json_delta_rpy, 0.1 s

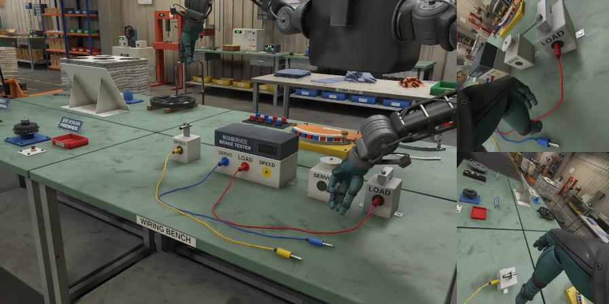R 363 -459 391, 8 3 -100, -42 -91 -6, 96, tips 15 -12 123, 21 106 124, 4 106 125, -13 107 122. L 373 236 80, 39 -2 -92, 57 79 23, 34, tips 15 -22 124, 24 -71 125, 6 -71 125, -10 -40 66. Base. Camera 1196 766 536, -61 -72 -32, -77 64 1

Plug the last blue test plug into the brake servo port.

{"left": {"position": {"x": 18.8, "y": -3.6, "z": -5.9}, "rotation": {"roll": 3.0, "pitch": 0.5, "yaw": -7.0}}}
